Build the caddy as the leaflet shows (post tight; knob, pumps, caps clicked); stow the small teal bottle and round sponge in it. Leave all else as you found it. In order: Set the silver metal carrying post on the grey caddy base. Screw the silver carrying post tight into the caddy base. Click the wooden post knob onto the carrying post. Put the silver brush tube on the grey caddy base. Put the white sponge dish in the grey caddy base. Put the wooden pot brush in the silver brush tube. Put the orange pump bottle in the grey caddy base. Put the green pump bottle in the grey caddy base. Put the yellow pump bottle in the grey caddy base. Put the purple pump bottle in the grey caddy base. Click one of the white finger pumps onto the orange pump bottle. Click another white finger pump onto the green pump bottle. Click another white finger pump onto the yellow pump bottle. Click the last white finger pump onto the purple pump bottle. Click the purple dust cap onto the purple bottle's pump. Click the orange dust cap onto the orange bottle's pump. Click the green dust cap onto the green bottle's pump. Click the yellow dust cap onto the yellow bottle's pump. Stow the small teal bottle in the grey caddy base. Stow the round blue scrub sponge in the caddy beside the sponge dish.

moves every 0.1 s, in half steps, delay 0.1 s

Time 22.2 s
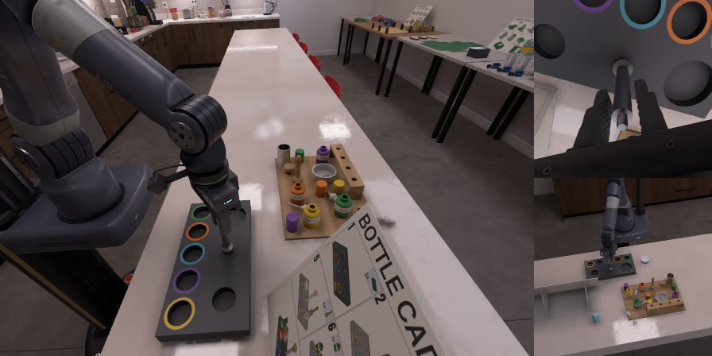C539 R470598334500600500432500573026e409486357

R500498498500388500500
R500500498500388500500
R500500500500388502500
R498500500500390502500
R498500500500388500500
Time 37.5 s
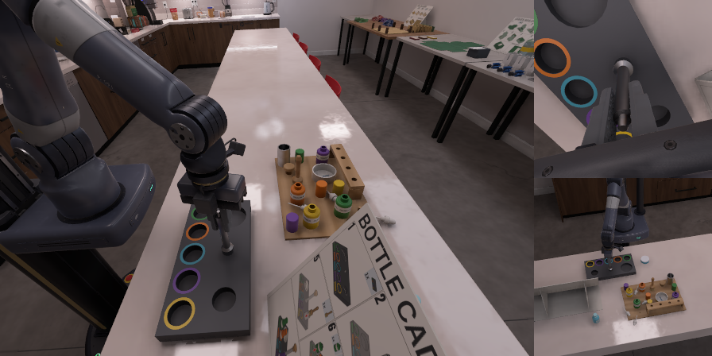C539 R470599334500600500598500478015e410486357

R498500500500570500500
R498500500500600500500
R498500500500608500500
R498500500500610500500
R498500500500612500500
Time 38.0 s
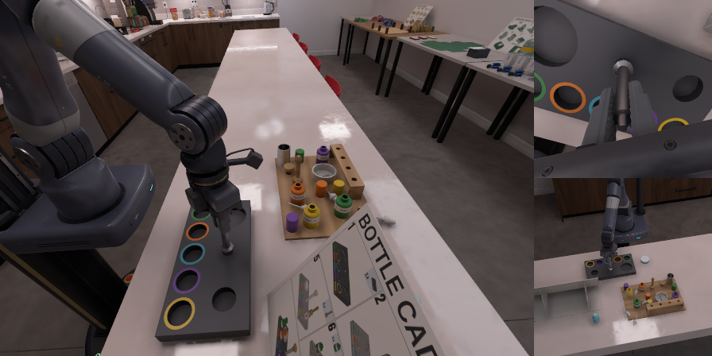C539 R470599334500600500556500417015e410486357

R498500500500612500500
R498500500500614500500
R498500500500612500500
R498500500500610500500
R498500500500610500500
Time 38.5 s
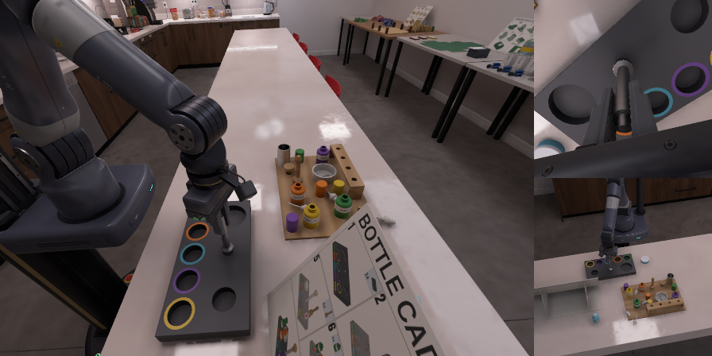C539 R470599334500600500456500410015e410486357

R498500500500612500500
R498500500500610500500
R498500502500610500500
R498500502500612500500
R498500502500614500500
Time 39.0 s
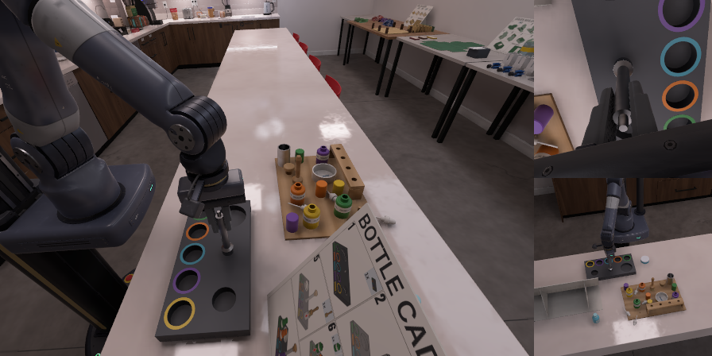C539 R470599333500600500400500492015e410486357

R498500502500612500500
R498500502500610500500
R498500502500610500500
R500500502500610500500
R500500502500612500500
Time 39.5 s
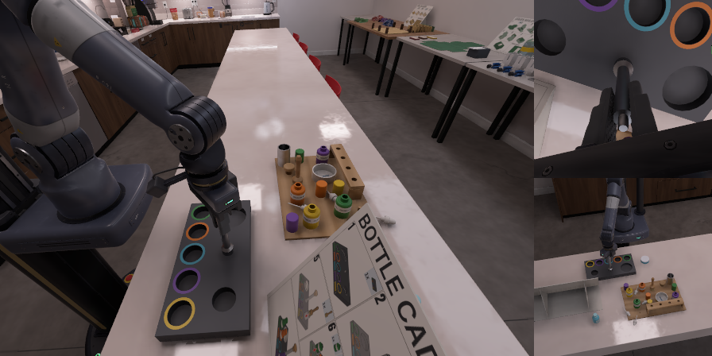C539 R469599334500600500443500582015e410486357

R500500502500612500500
R500500500500586500500
R500500500500540500500
R500500500500512500500
hold
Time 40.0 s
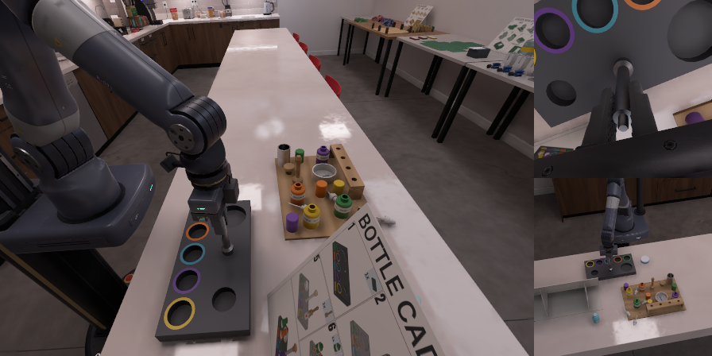C539 R469599334500600500510500599015e410486357

hold
R500500500500500500511
hold
hold
hold
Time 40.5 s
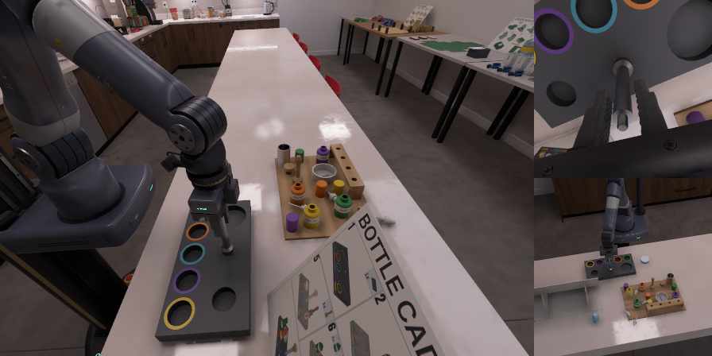C539 R470599334500600500511500599026e410486357

R498498500500474500500
R498498500500430500500
R498498500500400500500
R500500500500388500500
R500500500500388500500
